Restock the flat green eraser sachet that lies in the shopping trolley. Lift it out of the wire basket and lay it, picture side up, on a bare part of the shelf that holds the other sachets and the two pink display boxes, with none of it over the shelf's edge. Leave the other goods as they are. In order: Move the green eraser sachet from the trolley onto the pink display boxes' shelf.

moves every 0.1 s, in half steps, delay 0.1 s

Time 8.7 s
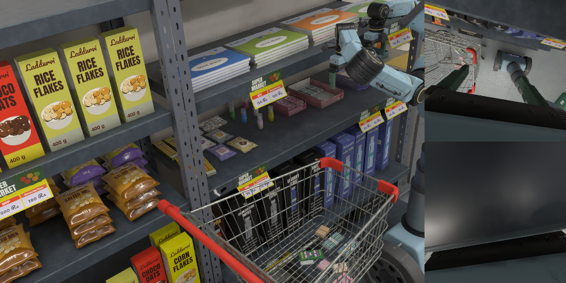C531 R666691711500600500582500557110e733648742 L613688647500600501582499557110e608641573

hold
R506498490 L496508491500498500500
R513494476 L488520478500492502493
R521490460 L478536462503486503500
R528486448 L471550448503482503494
R528488454 L470552446503482503500e480610451
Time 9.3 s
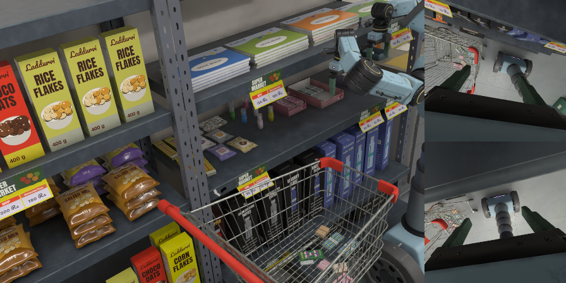C531 R669690705500600500582500557110e733646742 L609693641499600502578500563097e606648568

R520492472 L474546455501484504500e503568456
R517494485 L480540460501486504500e536512452
R514496490 L479542456501486504495e563470445
R508498492 L472552443501482506500e578462440
L463562433501478506494e581470443
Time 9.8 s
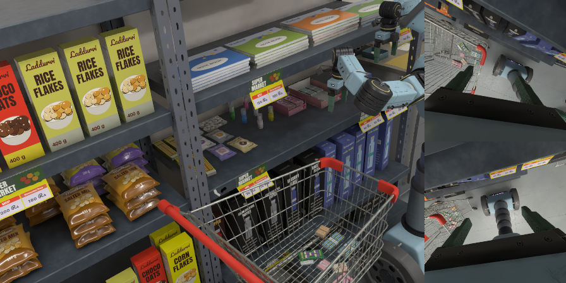C531 R674688699500600500582500557110e735644741 L603706629495600504568501574092e611660555

L462568429503478505500e577480452
L462568429503476505495
L464568429503476505500
L462568429501476506494
L462566429501476506500
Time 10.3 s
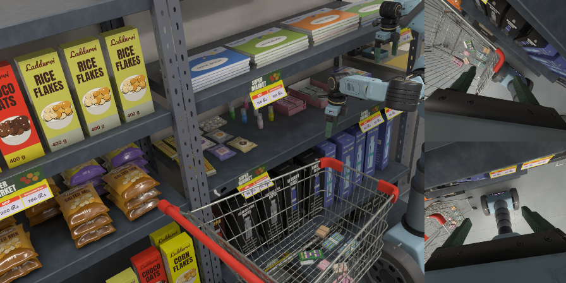C531 R674688699500600500582500557110e735644741 L592724611490599506550500587075e630655543

L462566431503476505495
L464568431503478505500
L464568431503478505494
L463570433501478506500
L466576436501478506500
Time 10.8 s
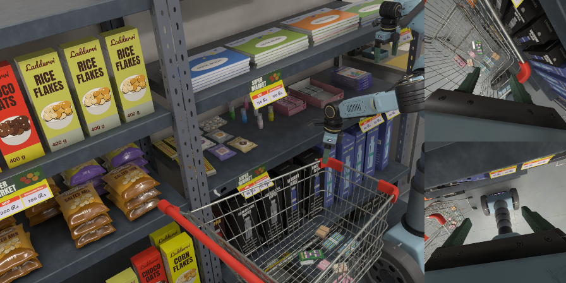C531 R674688699500600500582500557110e735644741 L582743592484599506530499595064e636655540

L470580444503478503500
L472584447503480503500e479532497
L476588454501482506500e471538501
L480592462501484506497e466540504
L484596467503486503497e459542510
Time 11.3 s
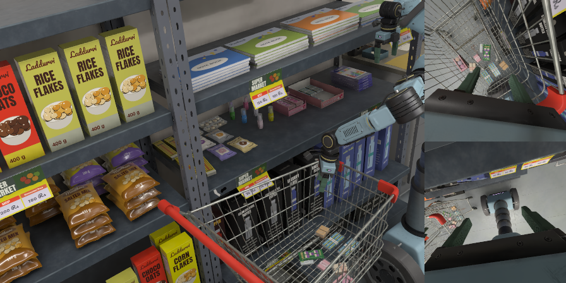C531 R674688699500600500582500557110e735644741 L575766578479598505512498599062e631662540

L485596471502486501500e456548513
L487590474500488502500
L488578476501490504500
L491558482500492502500
L495538489500494502500
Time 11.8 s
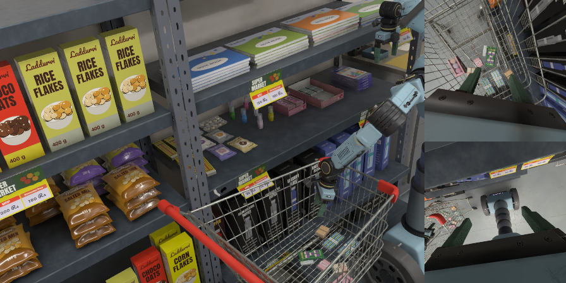C531 R674688699500600500582500557110e735643741 L571790571476597504501496600061e620674543

L499520494
hold
hold
hold
R500504500 L500502500
R500512500e502510500 L500512500e502514500
